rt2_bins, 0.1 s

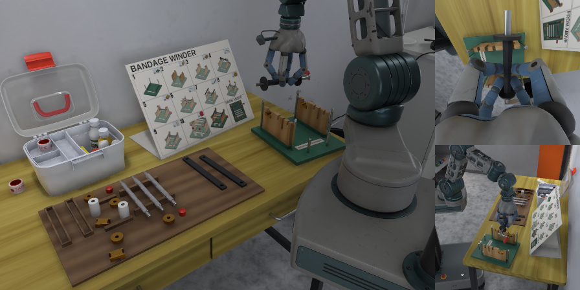R 409 -396 206, 0 0 -100, 20 -98 0, 21, tips 0 -21 156, 20 0 156, 0 19 157, -21 0 157. Base. Camera 32 637 624, 44 -73 -52, -86 -52 0

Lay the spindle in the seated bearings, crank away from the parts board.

0 125 117 118 129 128 132 244 128 128 128 128 128 128 128 128 128 128 128 128 128 128 128
